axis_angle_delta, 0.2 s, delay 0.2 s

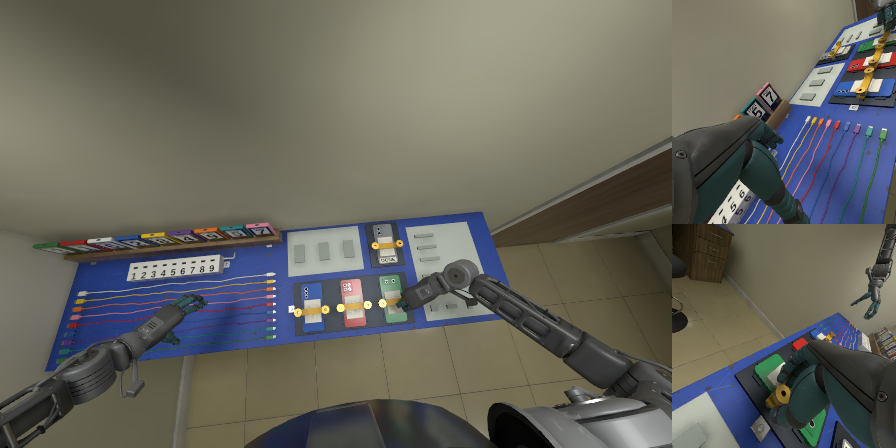R 211 -266 47, 0 1 -100, -32 95 1, 36, tips 15 21 124, 24 72 125, 6 73 125, -10 40 61. L 252 414 155, 0 0 -100, -82 57 0, 96, tips 15 12 123, 21 -106 124, 4 -106 125, -13 -107 122. Base. Head -9 69. Camera 215 -8 863, 36 -5 -93, -15 -99 0

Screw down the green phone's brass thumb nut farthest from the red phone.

right position: 0.0 0.1 0.1; rotation: 0.01 0.01 1.00 43.3; gripper: 3.5; thumb: 0.0 0.1 0.0; index: 0.0 0.0 0.0; middle: 0.0 0.0 0.0; ring: 0.0 0.0 0.5
left position: 0.0 0.0 0.0
base: 0.0 0.0 0.0
head: -0.1 0.0
